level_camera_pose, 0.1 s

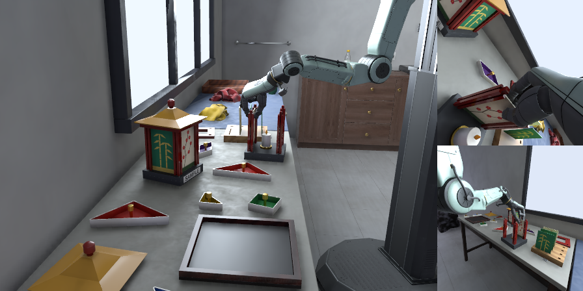R 136 349 1495, 3 91 42, -96 -8 25, 2, tips 19 46 149, 31 66 150, 8 68 150, -13 51 67. Base. Camera 515, 0 30 95, 100 0 0
R534587624503591542404492525002t500500500i500500500m500500500r500500500 B500500500

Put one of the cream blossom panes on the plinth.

R534587624503591542404492525007t500497500i500503500m500503500r500499501
